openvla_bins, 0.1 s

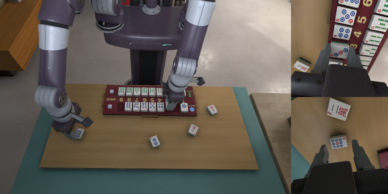R -260 120 681, -2 55 84, 22 -81 54, 54. L 100 23 745, -9 53 84, 0 -85 53, 39. Base. Camera 710, 3 -56 -83

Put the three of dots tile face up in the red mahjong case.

128 128 128 128 128 128 146 128 128 128 128 128 128 0 128 128 128
